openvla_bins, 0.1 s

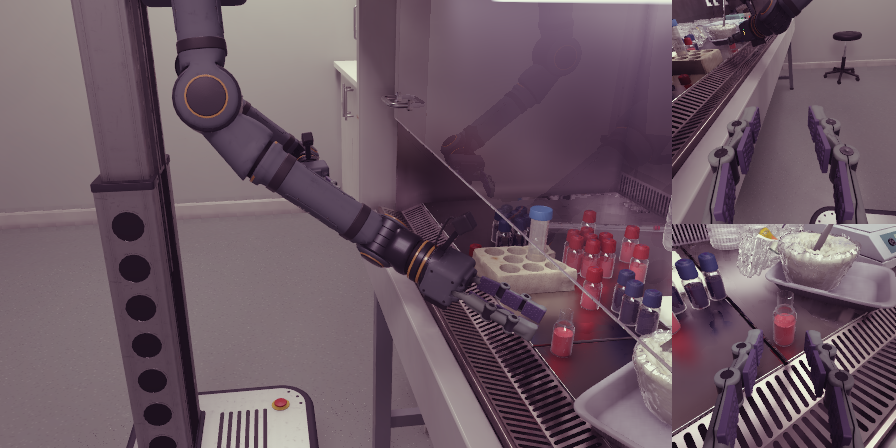R 259 128 785, 82 45 -35, -51 32 -80, 40. L -29 -57 1224, 23 46 -85, -97 15 -19, 46. Camera 1249, -2 -93 -37

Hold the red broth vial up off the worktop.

134 129 125 128 128 128 89 128 128 128 128 128 128 111
